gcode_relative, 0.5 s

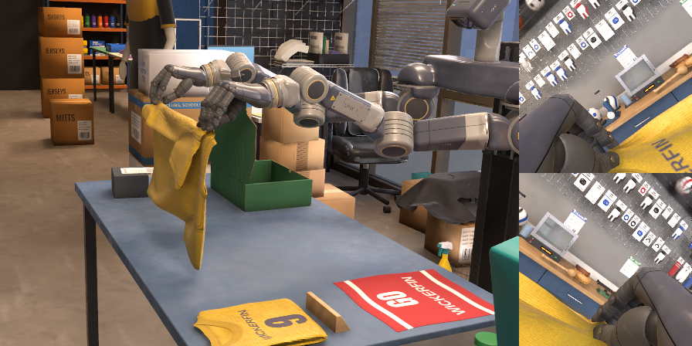R 813 -291 1161, 66 -4 -75, 75 -4 66, 0, tips 14 39 125, 22 51 126, 4 51 127, -12 47 122, -28 49 110. L 814 67 1161, 66 -1 -75, -75 0 -66, 0, tips 16 -38 124, 21 -53 126, 2 -50 125, -12 -47 122, -28 -49 110. Base. Camera 1274 1330 1385, -41 -88 -23, -91 41 3

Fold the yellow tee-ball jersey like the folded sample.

T1 G91 G1 X-20.6 Y-1.4 Z-39.7 A0.2 B2.7 C0.0 S0.0
T2 G91 G1 X-21.2 Y-0.8 Z-39.4 A0.3 B2.6 C0.2 S0.0
